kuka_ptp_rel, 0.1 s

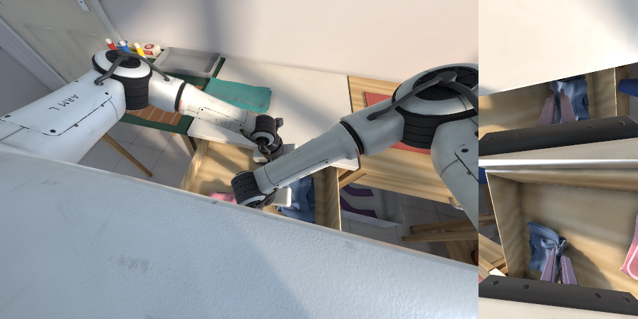R joints 88 -6 -127 109 -107 86 -62, 318 -82 732, 27 -42 -86, 1 90 -44, 10. L joints 80 13 -112 92 -101 41 84, 415 -88 731, 5 -43 -90, 0 -90 43, 11. Torso joints 324. Base. Head 14 60. Camera 134 16 1276, 48 12 -87, 25 -97 0

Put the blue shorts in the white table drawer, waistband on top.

R: PTP_REL {A1 -0.45, A2 -0.47, A3 -0.12, A4 -0.75, A5 -0.08, A6 -0.08, A7 -0.09}
R: GRIP(5.7)
L: PTP_REL {A1 -0.20, A2 0.45, A3 -0.17, A4 0.16, A5 -0.20, A6 -0.24, A7 -0.20}
L: GRIP(5.4)
